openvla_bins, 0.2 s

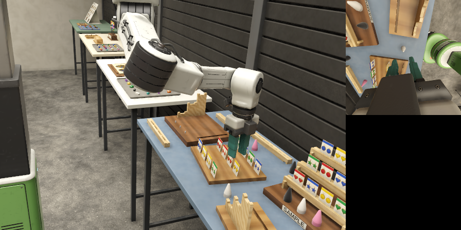R 201 114 1034, -6 92 39, -85 16 -51, 32. Base. Camera 671, 5 -92 -38

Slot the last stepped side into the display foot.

125 144 93 126 152 138 88 128 128 128
